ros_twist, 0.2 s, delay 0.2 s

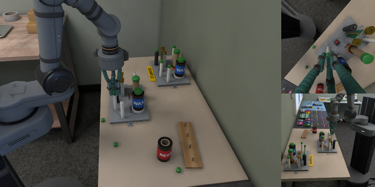R 432 -75 122, 0 0 -100, 63 78 0, 16. Base. Camera 11 -723 718, 52 58 -62, 75 -66 0

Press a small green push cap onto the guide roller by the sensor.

twist: {linear: {x: -0.001, y: 0.000, z: -0.025}, angular: {x: 0.00, y: -0.02, z: 0.00}}
gripper: {position: 0.008}
cmd_vel: {linear: {x: 0.000, y: 0.000}, angular: {z: 0.00}}
